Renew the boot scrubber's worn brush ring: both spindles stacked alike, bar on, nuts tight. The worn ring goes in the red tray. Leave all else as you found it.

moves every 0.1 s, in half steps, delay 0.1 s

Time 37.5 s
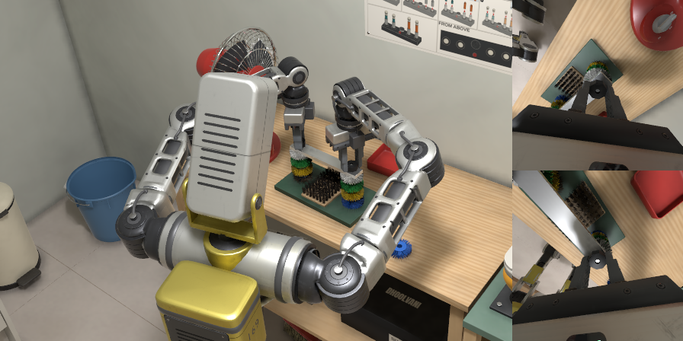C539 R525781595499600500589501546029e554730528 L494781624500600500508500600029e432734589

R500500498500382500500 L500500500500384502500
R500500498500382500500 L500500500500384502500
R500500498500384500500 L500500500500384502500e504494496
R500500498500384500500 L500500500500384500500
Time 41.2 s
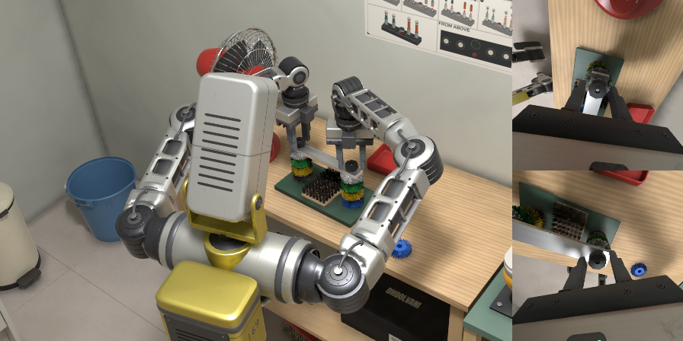C539 R525780595501600500596499471042e553728528 L495780624500600501575500566042e432735589

R500500500500616500500 L500500500500616500500e498500500
R500500500500616500500e493480495 L500500500500616500500
R500500500500608500500 L500498500500608498500
R500500500500568500500 L500500500500568500500
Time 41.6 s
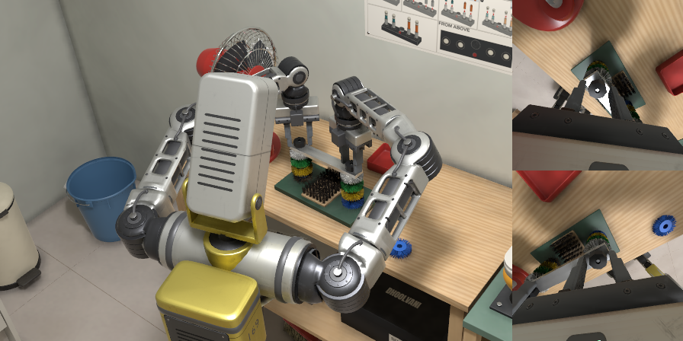C539 R525780595500600500541500409042e552725528 L495780624500600500599500487042e432735589

R500500500500526500460 L500500500500526500460
R500500500500504500460 L502500500500504500460
R500500500500500500466 L500500500500500500471
hold
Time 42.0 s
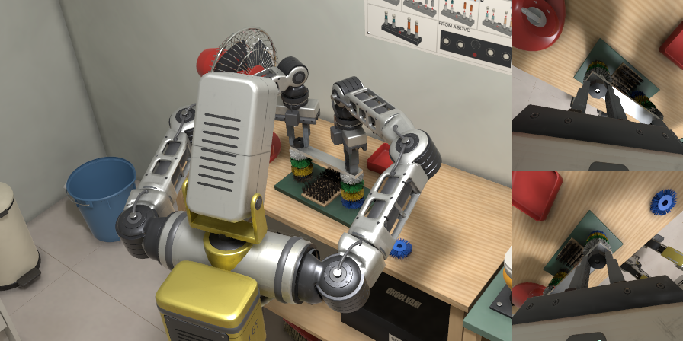C539 R525780595500600500521500402029e551723528 L494781624500600500594500467029e432736589

hold
hold
R500500502500452500500 L502500500500452500500
R500500502500404500500 L502500500500404500500e502494498
R500500502500384500500 L500500500500386500500
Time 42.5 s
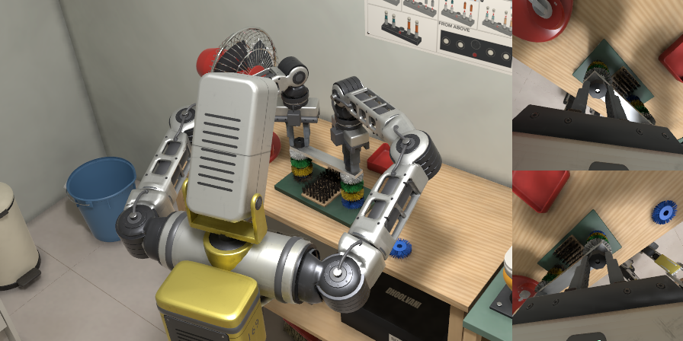C539 R525780595500600499543499410029e552724528 L494781624500600500599500489029e432736589

R500500502500382500500 L500500500500384500500
R500500502500382500500 L500500500500384500500e500494498
R500500502500384500500 L500500500500384500500
R500500502500384500500 L500500500500384500500
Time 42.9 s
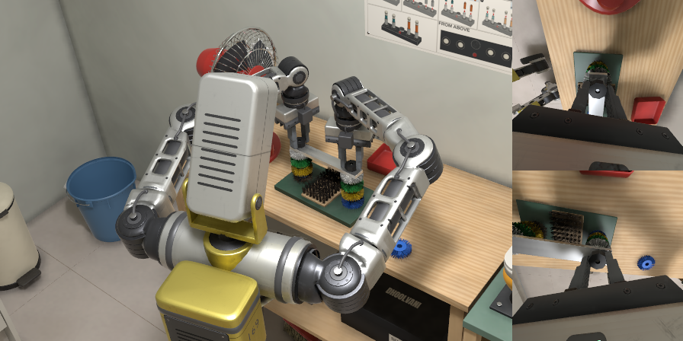C539 R525780595501600500596499473029e553727528 L495780624500600500573500568029e432735589

R500500502500382500500 L500500500500384500500
R500500502500382500500 L500500500500384500500e500492498
R500500502500382500500 L500500500500384500500
R500500502500382500500 L500500500500384500500
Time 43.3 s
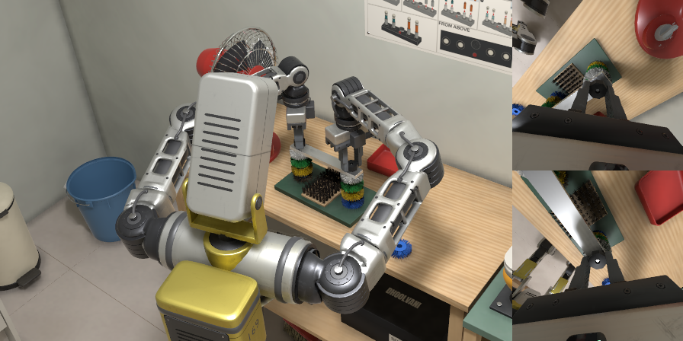C539 R525780595500600500583499555029e554730529 L495780624500600500497500600029e432734589

R500500502500384500500 L500500500500384500500e502492498
R500500502500384500500 L500500498500384502500
R500500502500382500500e500504502 L500500498500384502500
R500500502500382500500 L500500498500386500500
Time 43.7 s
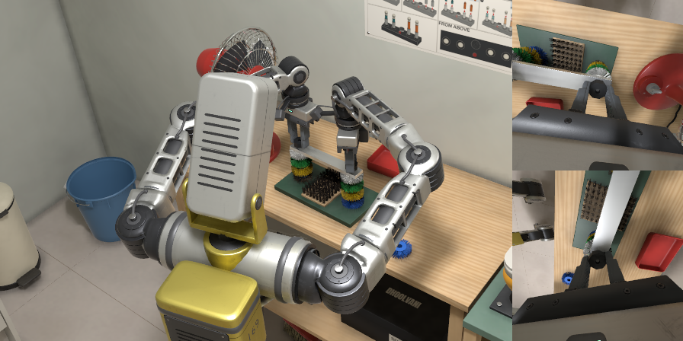C539 R525780595500600501513499599029e555732529 L495780624500600500422500563029e432733588

R500500502500382500500 L500500498500386502500
R500500502500382500500 L500500498500384502500e504492496
R500500502500384500500 L500500498500384500500
R500500502500384500500 L500500498500384500500
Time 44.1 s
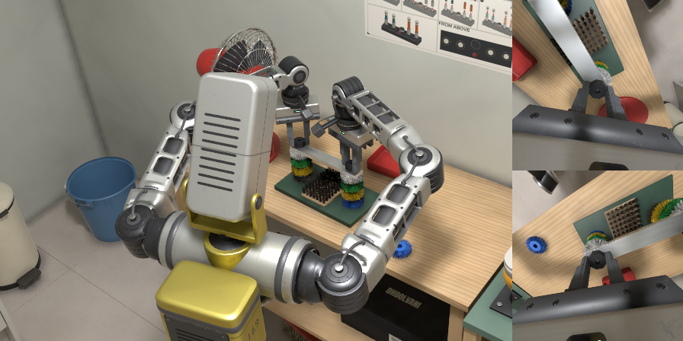C539 R525780595500600500434499575029e555734529 L494780624500600500401500483029e432732588

R500500502500382500500 L500500498500384502500e504492496
R500500502500382500500 L502500498498384500500
R500500502500390500500 L502500498500392500500
R500500502500430500500 L502500498500432500500
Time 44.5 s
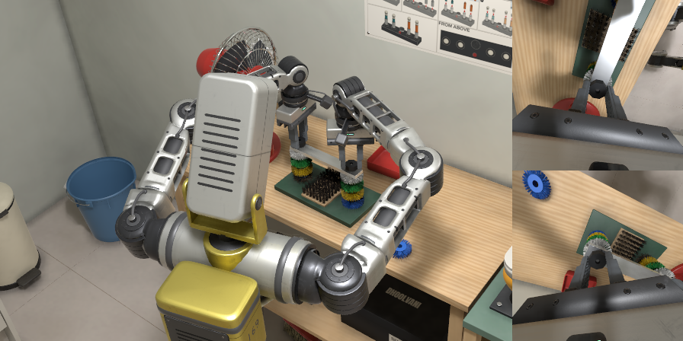C539 R525780594499600500400499500029e555736530 L494780624500600500448500415029e432730588

R500500502500472500513 L502500498498476500513
hold
hold
hold
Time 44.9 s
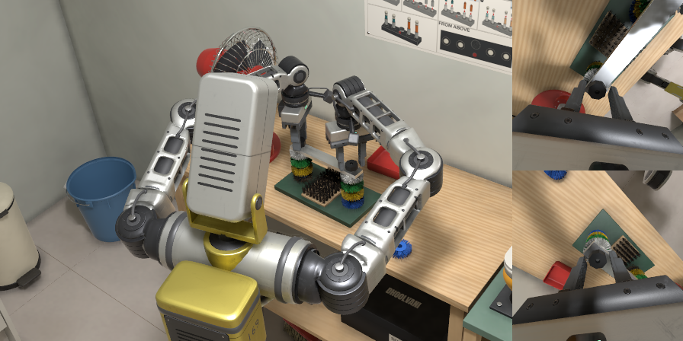C539 R525780595499600500402499479042e555736530 L495780624500600499466499406042e433730588

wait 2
R500500500500544498500 L498500502502542500500e500494500
R500500498500588498500 L498500502502586500500
R500500498500604500500e500488498 L498500500502604500500
R500500500500606500500 L500502500500606500500
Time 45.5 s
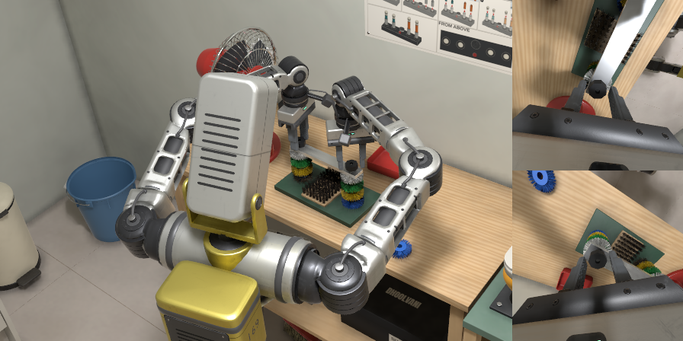C539 R525780595500600500400500510042e555736530 L494780624500600500439500421042e432730588

R500500500500606500500 L500500502500606500500
R500500500500606500500 L500500500500606500500e500504502
R502500500500606500500 L500500500500606500500
R500500500500606500500 L500498500500606500500
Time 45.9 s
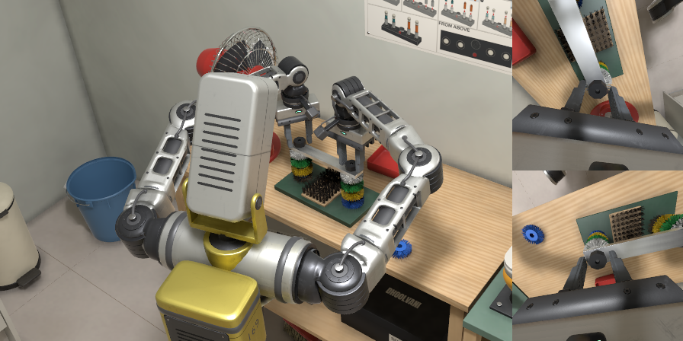C539 R525780595500600500436500577042e555734529 L494780624500600500401500487042e432732588

R500500500500606500500 L498500500500606500500e500506504
R500500500500606500500 L500500500500606500500
R500500500500606500500 L500500500500606500500e504502502
R500500500500606500500 L500502500500606500500
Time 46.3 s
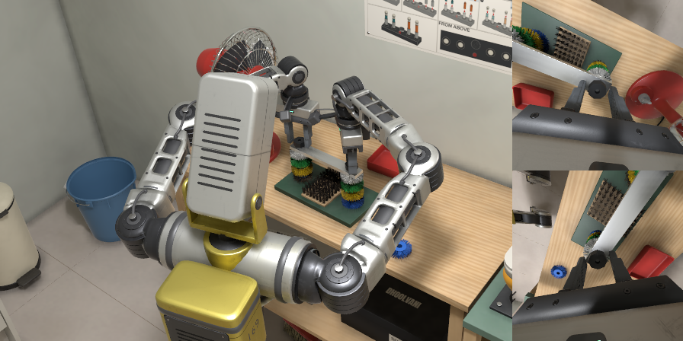C539 R525780595500600500509500600042e555733529 L494780624501600500421500561042e432733589

R500500500500606500500e498484496 L500500500500606500500
R500500500500606500500 L500500500500606500500
R500500500500606500500 L500500500500606500500
R500500500500600500500 L500500500500598500500e502500500
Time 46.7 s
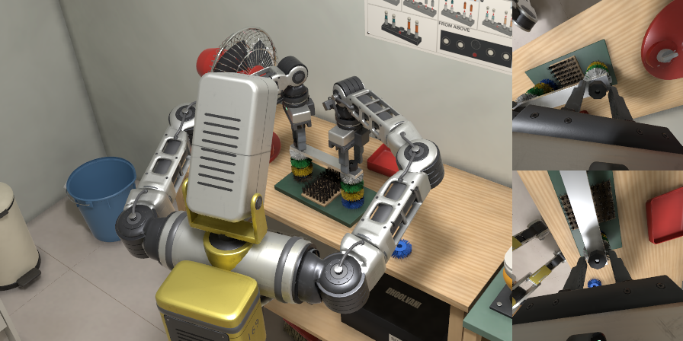C539 R525780595499600500577501564042e554730528 L494780624500600500487500599042e432734589

R498500500500562500500 L498500500500562500500
R498500500500522500460 L500500500500524500460
R500500500500504498460 L500500500500504500460
R502500500500500498466 L500500500500498500471
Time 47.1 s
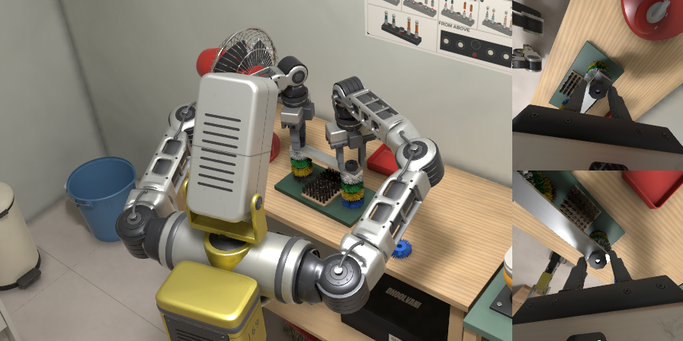C539 R525780595499600500598501521034e554729528 L494780624501600500534500594029e432734589

hold
R500500500500500500500
hold
hold
R500498500500456500500 L500500500500460500500
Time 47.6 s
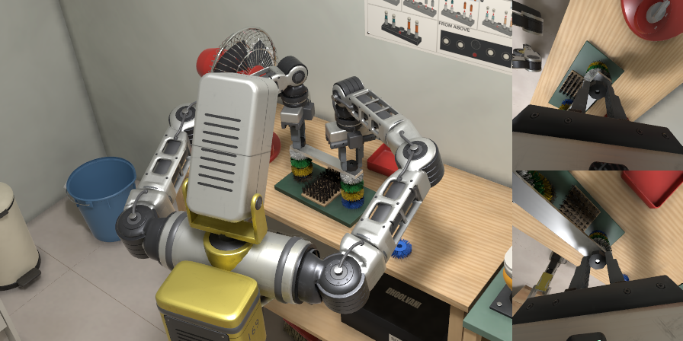C539 R525780595500600500598500521029e554729528 L494780624500600500533500594029e432734589

R500498500500412500500 L500498500500420500500
R500498500500394500500 L500498500500404500500e500490498
R500498500500392500500 L500498500500404500500
R500496500500392500500 L500498500500404500500
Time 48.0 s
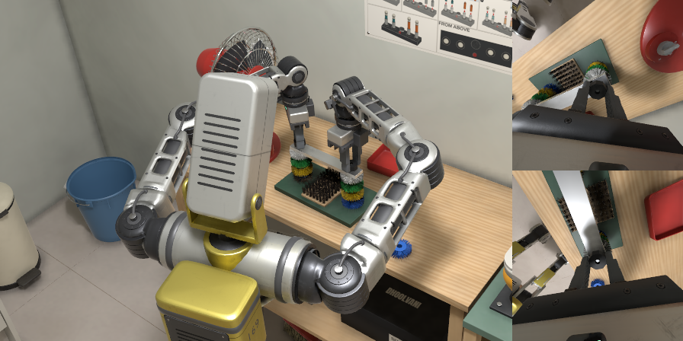C539 R525780595500600500568500573029e554731529 L494780624501600500479500598029e432734589

R500496500500394500500 L500496500500402500500
R500496500500394500500 L500496502500402500500
R500494500500392500500 L500496502500402500500e502490496
R500494500500392500500 L500494502500402500500
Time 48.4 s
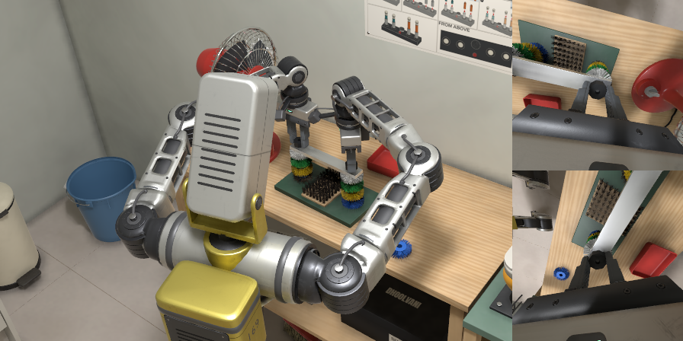C539 R525780595500600500496500600029e554733529 L494780624501600500420500560029e431733589

R500494500500392500500e500496498 L500494502500402500500
R500494500500392500500 L500494502500402500500
R500494500500400500500 L498496502500410500500
R500502500500438500500 L500500500500444502500
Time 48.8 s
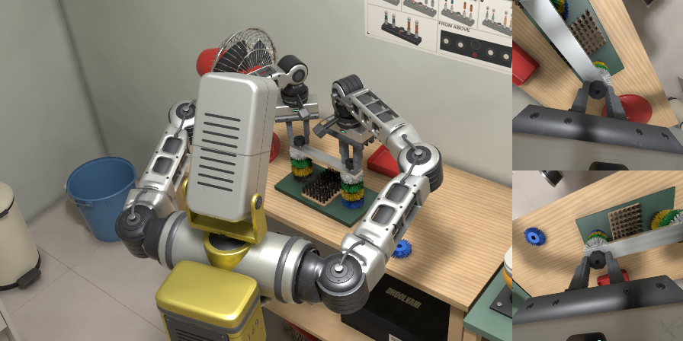C539 R525779595500600500426500567029e555733529 L494779624501600500400501492029e432731588

R500502500500476500500 L500500500500478500500
hold
hold
R500488500 L500488502
